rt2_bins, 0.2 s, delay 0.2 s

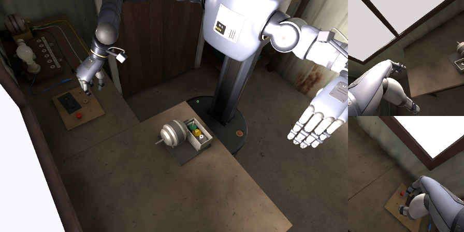R 665 -176 966, 0 -1 -100, 100 -1 0, 14, tips 15 26 124, 15 67 126, 6 44 74, -10 40 66, -21 39 59. L 415 448 1171, 0 0 -100, -100 0 0, 96, tips 15 12 123, 21 -106 124, 4 -106 125, -13 -107 122, -28 -104 102. Base. Camera 905 433 1652, -44 -38 -81, -71 71 5

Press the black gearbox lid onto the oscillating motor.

0 150 91 118 129 127 123 217 128 128 128 128 128 128 128 128 128 128 128 128 128 128 128 128 128 128 128 128 128 0 128 128 128 128 128 128 128 128 128 128 128 128 128 128 128 128 128 128
